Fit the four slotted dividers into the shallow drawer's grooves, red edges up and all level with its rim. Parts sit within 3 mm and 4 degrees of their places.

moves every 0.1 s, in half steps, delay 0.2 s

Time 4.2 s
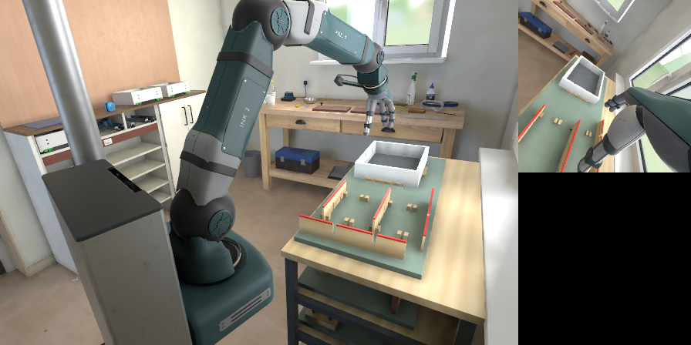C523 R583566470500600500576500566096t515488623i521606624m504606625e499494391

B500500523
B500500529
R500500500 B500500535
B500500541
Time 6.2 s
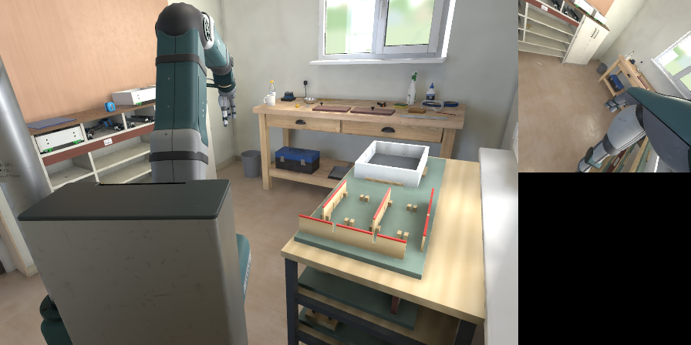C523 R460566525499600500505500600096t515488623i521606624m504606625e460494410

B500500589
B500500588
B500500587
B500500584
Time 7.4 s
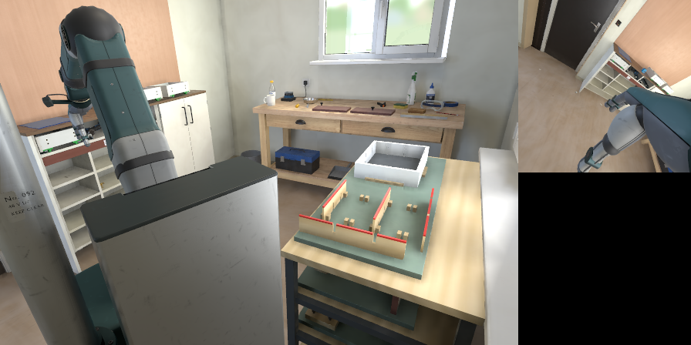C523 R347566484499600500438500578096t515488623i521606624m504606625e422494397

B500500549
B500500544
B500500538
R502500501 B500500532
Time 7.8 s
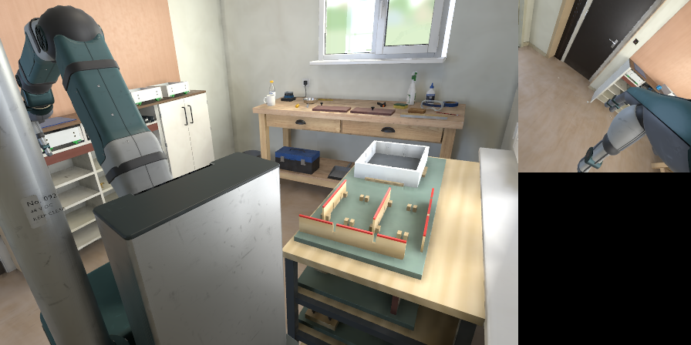C523 R327566465500600499426500567096t515488623i521606624m504606625e416494391

R501500503 B500500526
B500500520
B500500514
R502500501 B500500507
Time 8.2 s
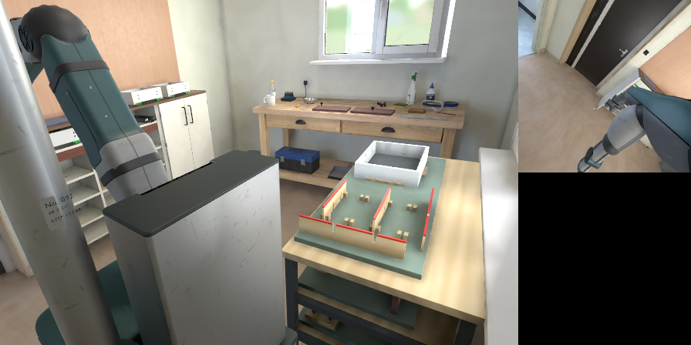C523 R318566453500600499420500560096t515488623i521606624m504606625e412494387

B501500501
B504500495
B509500489
B515500482
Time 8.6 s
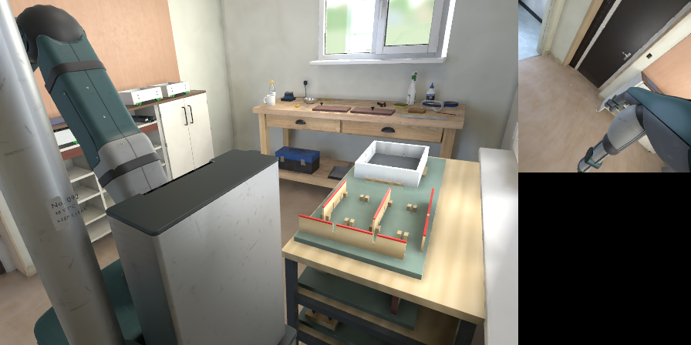C523 R315566448500600500418500558096t515488623i521606624m504606625e412494386

B520500476
R499500504 B525499471
B529499465
B534499461
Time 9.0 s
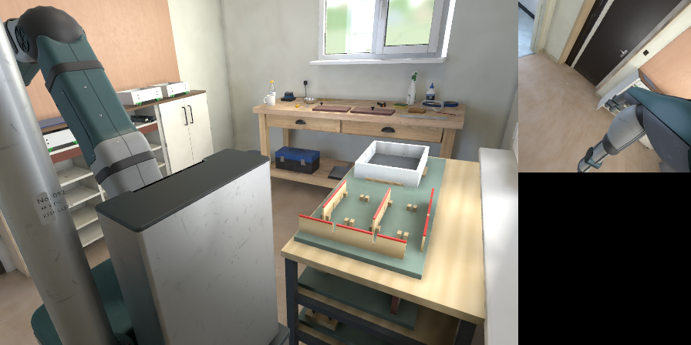C523 R315566456500600500420500561096t515488623i521606624m504606625e409494391

R499502502 B539499456
B543498450
B547498444
B551497441
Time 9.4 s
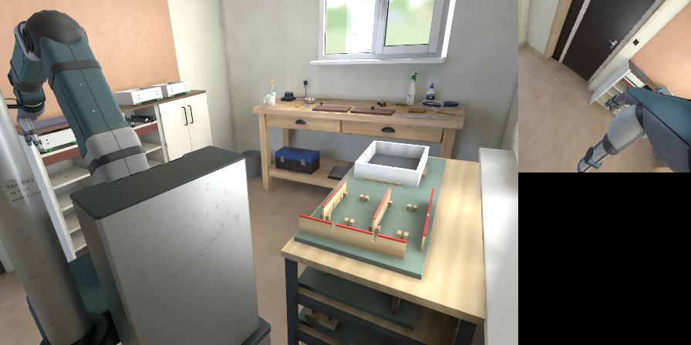C523 R316566482500600500428500570096t515488623i521606624m504606625e402494405

R502500501 B555497437
B559496433
B562496430
R501500503 B565496426
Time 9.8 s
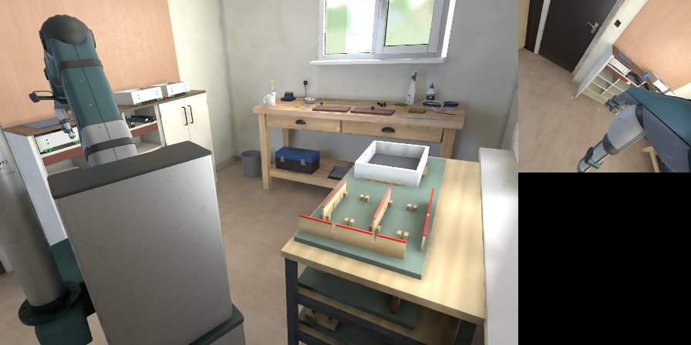C523 R324566518500600500441500581096t515488623i521606624m504606625e396494427

B567495423
B569495419
B571494418
B574494417
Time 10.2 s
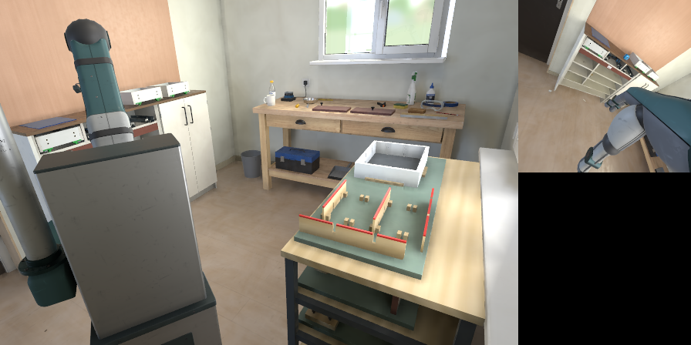C523 R342566560500600500460500592096t515488623i521606624m504606625e393494457

B576494415
B576494414
R504500501 B576493412
B577493411
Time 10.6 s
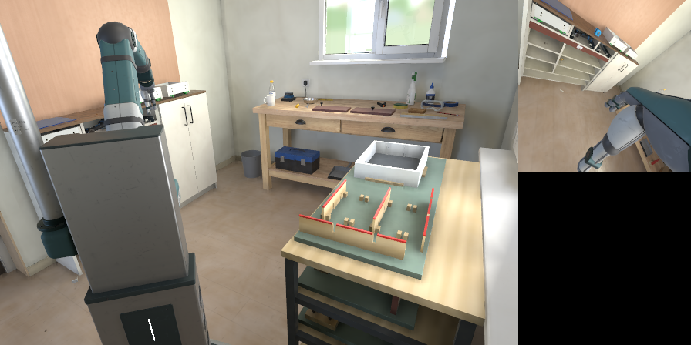C523 R374566603500600500484500599096t515488623i521606624m504606625e397494490

B578493413
B577493414
B576493413
B575493415
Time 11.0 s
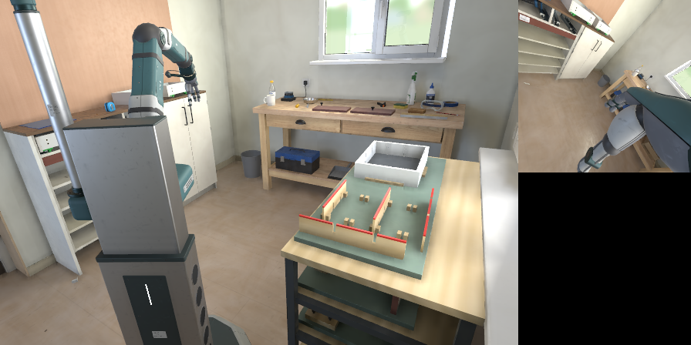C523 R418566638500600500510500600096t515488623i521606624m504606625e411494523

B574493417
B573494419
B571494421
B568494423
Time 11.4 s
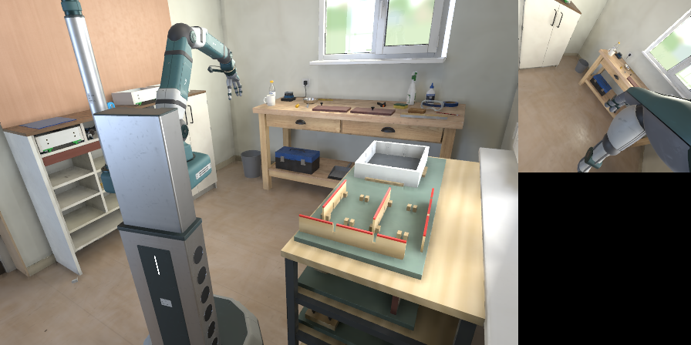C523 R468566660500600500535500594096t515488623i521606624m504606625e432494551

B565494426
B563495431
R499498497 B560495435
B556496439
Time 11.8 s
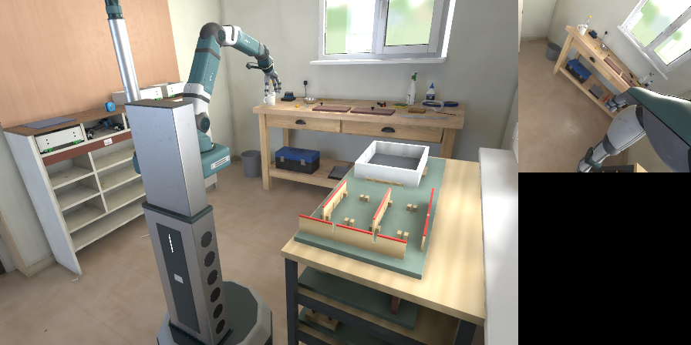C523 R518566669500600500556500583096t515488623i521606624m504606625e457494571

B552496444
R499498497 B549497449
B545497454
B541498460
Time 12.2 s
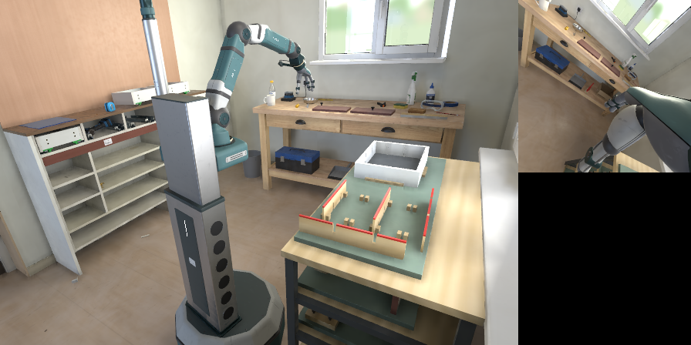C523 R560566666500600500571500570096t515488623i521606624m504606625e481494582

B536498464
B532499470
R498500499 B527499475
B522499481
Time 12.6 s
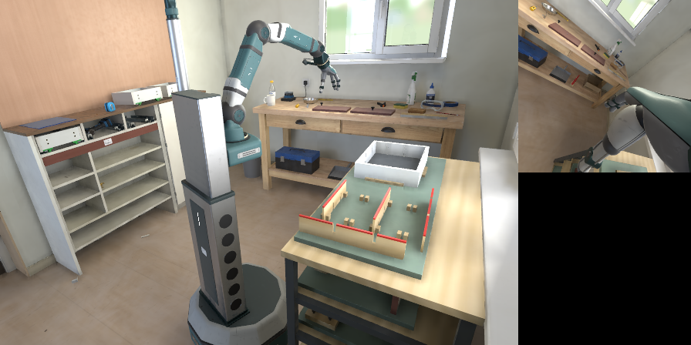C523 R590566660500600500581500559096t515488623i521606624m504606625e500494588

B517500485
R498498499 B512500490
B507500494
B502500495
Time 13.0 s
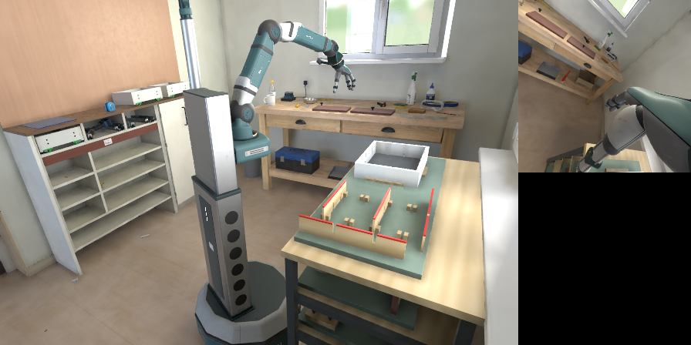C523 R605566656500600500585500553096t515488623i521606624m504606625e510494590

B501500489
B501500477
B503500463
R503502499 B504500452
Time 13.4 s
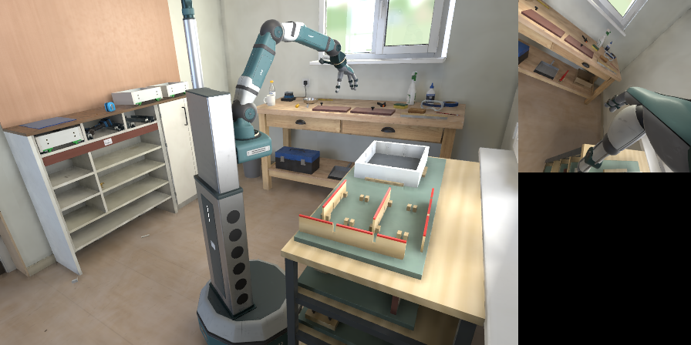C523 R608566655500600500585500552096t515488623i521606624m504606625e512494590

R501500498 B505500442
R501500498 B505499434
R501498498 B506499428
B506499424
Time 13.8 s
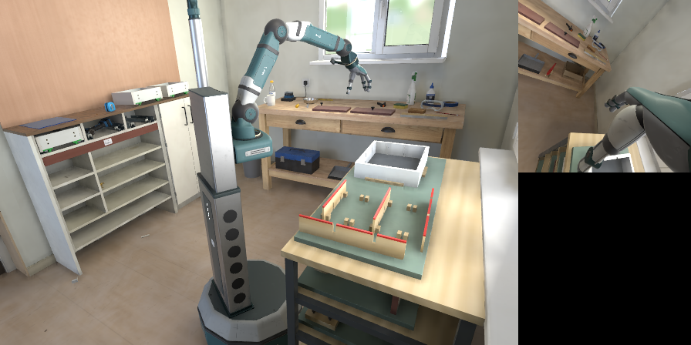C523 R620566636500600500591500541096t515488623i521606624m504606625e517494585

R501500498 B506499422
B506499422
B506499425
B505499430
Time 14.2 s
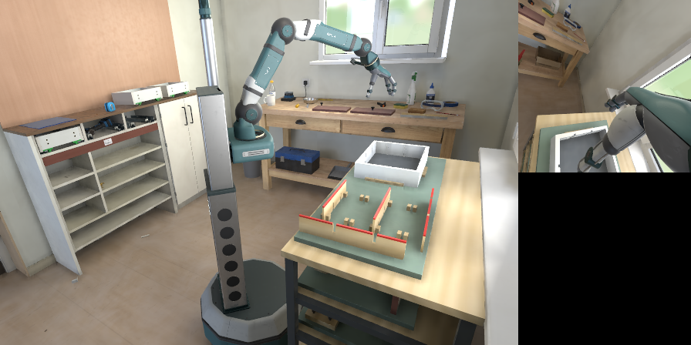C523 R635566601500600500598500520096t515488623i521606624m504606625e523494574

B504499437
B504499446
B503499457
R501500503 B502499469
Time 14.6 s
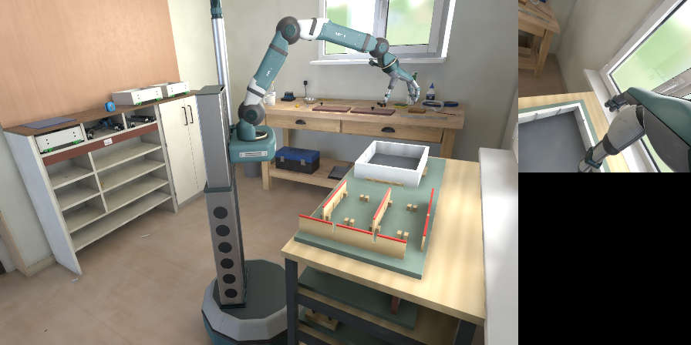C523 R642566566500600500600500499096t515488623i521606624m504606625e527494563

B501499482
hold
R499500502
hold
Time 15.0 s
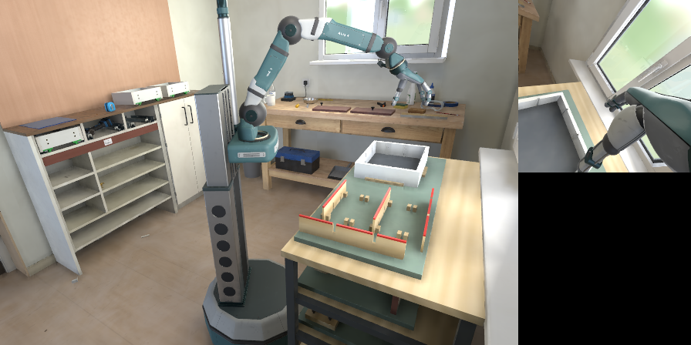C523 R643566550500600501599500490096t515488623i521606624m504606625e528494557

hold
hold
Rt512503501i500496501m500495500 B500500500
Rt521513500m500480500
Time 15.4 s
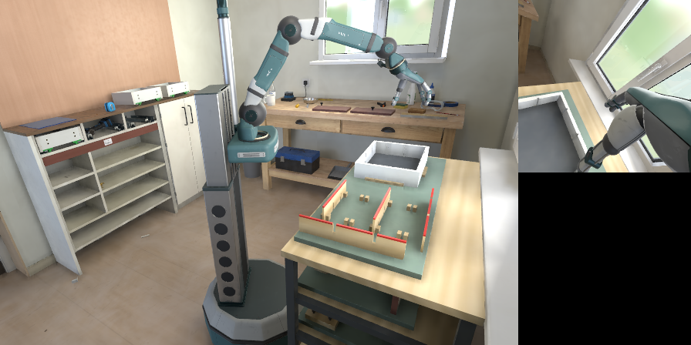C523 R643566550500600501599500489096t515488623i521606624m504606625e528494557

Rt521524502i501480504m500478501
Rt515539501i501478503m498486503
Rt507537498i500478502m500479496
Rt504531496i499482499m501479495
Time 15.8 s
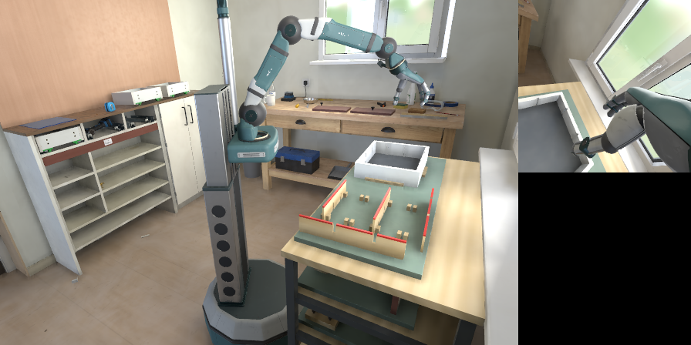C523 R643566550500600501599500489080t533499624i521599626m504590626e528494557

Rt505518496i499486499m502480495
Rt507508497i500488498m501481492
Rt508503498m500482491
Rt508501497i500496498m500483489
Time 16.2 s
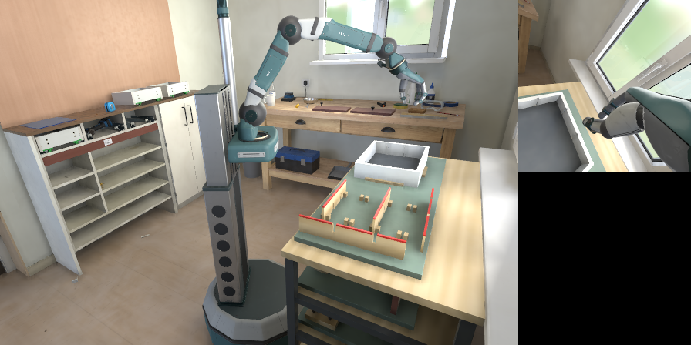C523 R643566550500600501599500489013t543539622i521570627m505565622e528494557

Rt508501497m500485488
Rt508501497m501486487
R499500497t508501497m500487486
R498504487499502502500t508501496m500489485
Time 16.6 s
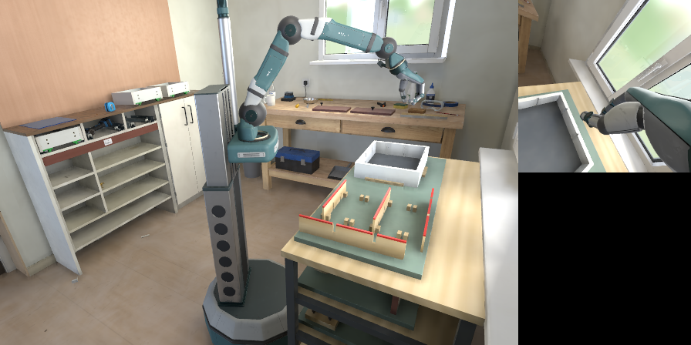C523 R643566550500600501599500489000t553541619i521565625m505543608e528494557

R494510467499504504500t508501496m500491484
R487520435498506508500t507501496m500494486
R477528407496510511500t507501496m500497489
R465534376496514513500t507501496m500500492
